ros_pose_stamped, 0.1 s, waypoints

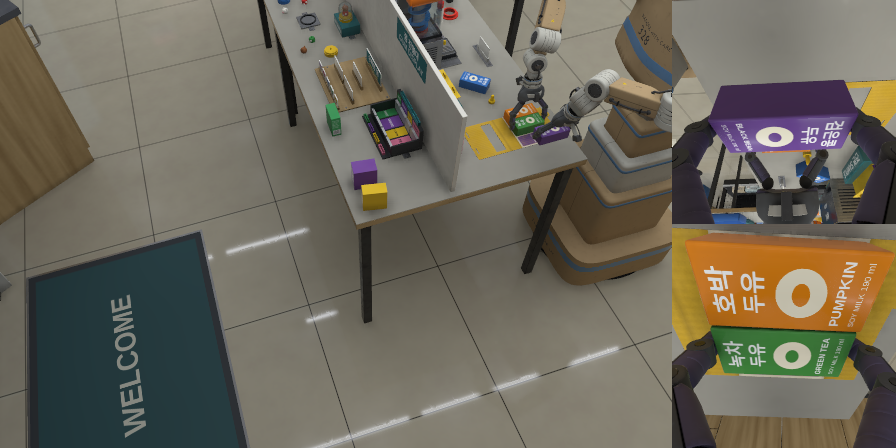R 452 -58 791, 0 21 -98, -100 -3 0, 99, tips 0 -59 147, 0 56 147. L 451 78 875, 2 -39 -92, 100 2 1, 98, tips 0 57 146, 0 -57 147. Base. Camera 1429 1253 2342, -12 -57 -81, -96 27 -5
right_pose: {position: {x: 0.4520, y: -0.0582, z: 0.7906}, orientation: {x: -0.715, y: 0.692, z: 0.073, w: 0.073}}
right_gripper: {position: 0.0987}
right_thumb: {thumb_x: 0.0000, thumb_y: -0.0588, thumb_z: 0.1468}
right_index: {index_x: 0.0000, index_y: 0.0564, index_z: 0.1474}
left_pose: {position: {x: 0.4507, y: 0.0781, z: 0.8751}, orientation: {x: 0.687, y: 0.700, z: -0.135, w: 0.144}}
left_gripper: {position: 0.0982}
left_thumb: {thumb_x: 0.0000, thumb_y: 0.0575, thumb_z: 0.1465}
left_index: {index_x: 0.0000, index_y: -0.0573, index_z: 0.1471}
base: {forward: 0.0000, left: 0.0000, turn_left: 0.000}

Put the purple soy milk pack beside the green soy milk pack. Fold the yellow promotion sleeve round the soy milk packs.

right_pose: {position: {x: 0.4519, y: -0.0583, z: 0.7921}, orientation: {x: -0.711, y: 0.696, z: 0.071, w: 0.068}}
right_gripper: {position: 0.1261}
right_thumb: {thumb_x: 0.0000, thumb_y: -0.0747, thumb_z: 0.1465}
right_index: {index_x: 0.0000, index_y: 0.0732, index_z: 0.1470}
left_pose: {position: {x: 0.4508, y: 0.0776, z: 0.8757}, orientation: {x: 0.682, y: 0.704, z: -0.135, w: 0.143}}
left_gripper: {position: 0.0838}
left_thumb: {thumb_x: 0.0000, thumb_y: 0.0488, thumb_z: 0.1470}
left_index: {index_x: 0.0000, index_y: -0.0420, index_z: 0.1480}
base: {forward: 0.0002, left: -0.0006, turn_left: 0.000}
